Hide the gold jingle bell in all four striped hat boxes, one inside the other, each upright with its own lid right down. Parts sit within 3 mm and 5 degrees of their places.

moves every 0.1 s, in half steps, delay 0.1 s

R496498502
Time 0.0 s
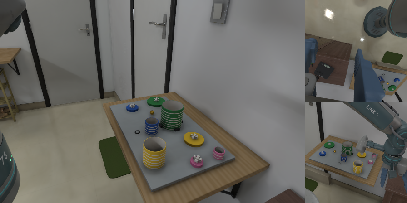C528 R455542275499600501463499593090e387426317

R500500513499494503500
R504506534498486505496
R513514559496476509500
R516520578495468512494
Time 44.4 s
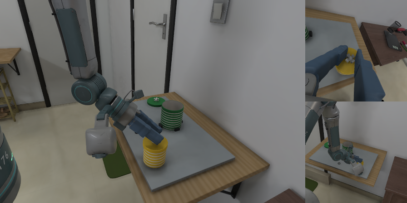C528 R508591357579560487494487401024e437459359

R520434564
R527440583
R528444589
R529446591
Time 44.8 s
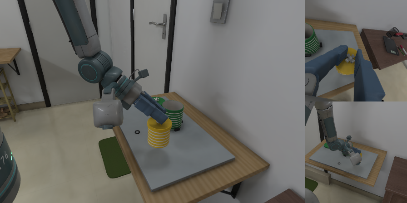C528 R511578368579560487494486401024e428451362

R528448589
R527450587502498499500
R525452579
R521460561
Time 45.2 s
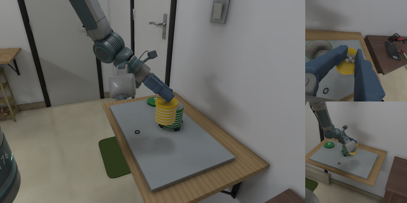C528 R518568387579560487494486401024e422449368

R512472541
R505484518
hold
hold
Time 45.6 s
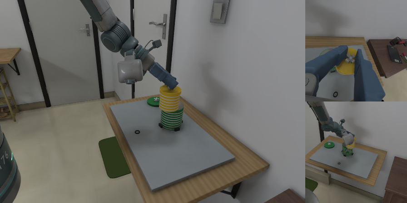C528 R521563396579560488495487401024e420449371

hold
hold
hold
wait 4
R508498523
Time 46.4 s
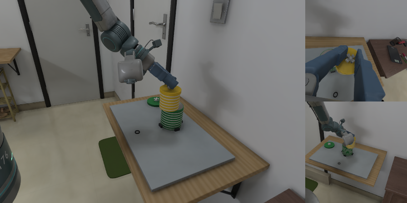C528 R521563396579560488495487401024e420449371

R517500550
R525502575500502500500
R527508578
R518532556
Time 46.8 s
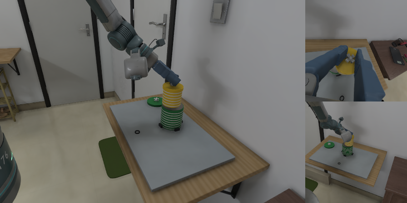C528 R525564407579560487494487401024e422452375

R507560526
R502586504
R499596498
R498590496
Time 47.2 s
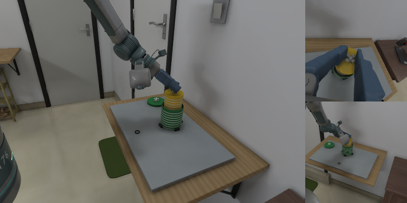C528 R527577413579560487494487401024e427462382

R498570496
R498546496
R498530496
hold
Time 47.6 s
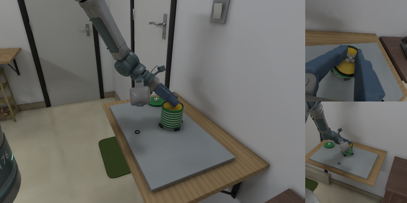C528 R527591412579560487494487401024e433472387

R498502496
hold
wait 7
R496500497
R496504497500500500510
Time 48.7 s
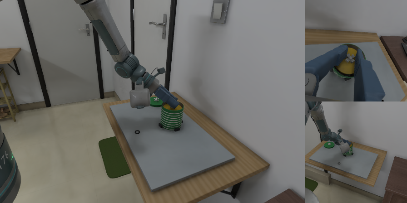C528 R527592412579560487494487401024e433474387

R496504497500500500504
hold
hold
hold
